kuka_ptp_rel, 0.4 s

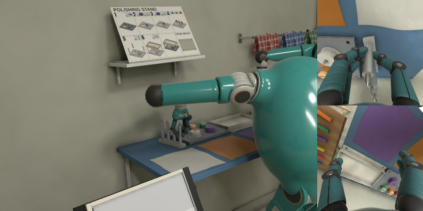R joints 111 70 -80 110 102 -86 -73, 464 -180 181, -1 0 -100, -73 68 1, 126, tips 0 -75 146, 12 74 147, -12 74 147. L joints 52 88 -38 122 -103 79 151, 436 348 71, 17 2 -99, -20 98 -1, 7, tips 0 13 145, 12 -13 146, -12 -9 146. Torso joints 430. Base. Camera -974 928 558, 93 -31 -21, -33 -94 -7

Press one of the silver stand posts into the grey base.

L: PTP_REL {A1 0.11, A2 0.10, A3 0.13, A4 0.07, A5 0.21, A6 0.15, A7 0.01}
L: GRIP(0.0)
L: SET_thumb({thumb_x 0.0, thumb_y -4.4, thumb_z -3.1})
L: SET_index({index_x 0.0, index_y 4.3, index_z -2.9})
L: SET_middle({middle_x 0.0, middle_y 3.8, middle_z -2.3})
